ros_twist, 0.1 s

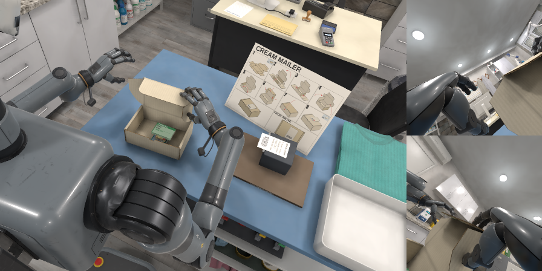R 588 -124 1039, 51 73 -45, 26 37 89, 70, tips 16 8 124, 28 92 125, 6 97 125, -16 90 121. L 649 151 1059, 76 -43 -49, -43 23 -87, 75, tips 17 -1 124, 28 -92 125, 6 -93 124, -17 -94 121. Base. Camera -105 -315 1767, 62 10 -78, 31 -94 12

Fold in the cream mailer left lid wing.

right_twist: {linear: {x: 0.000, y: 0.000, z: 0.000}, angular: {x: 0.00, y: 0.00, z: 0.00}}
right_gripper: {position: 0.055}
right_thumb: {thumb_x: 0.000, thumb_y: 0.000, thumb_z: 0.000}
right_index: {index_x: 0.000, index_y: 0.000, index_z: 0.000}
right_middle: {middle_x: 0.000, middle_y: 0.000, middle_z: 0.000}
right_ring: {ring_x: 0.000, ring_y: 0.000, ring_z: 0.000}
left_twist: {linear: {x: 0.008, y: -0.023, z: 0.003}, angular: {x: 0.00, y: -0.01, z: 0.09}}
left_gripper: {position: 0.070}
left_thumb: {thumb_x: 0.000, thumb_y: -0.013, thumb_z: -0.001}
left_index: {index_x: -0.001, index_y: 0.014, index_z: -0.001}
left_middle: {middle_x: 0.000, middle_y: -0.019, middle_z: -0.001}
left_ring: {ring_x: 0.000, ring_y: 0.000, ring_z: 0.000}
cmd_vel: {linear: {x: 0.000, y: 0.000}, angular: {z: 0.00}}
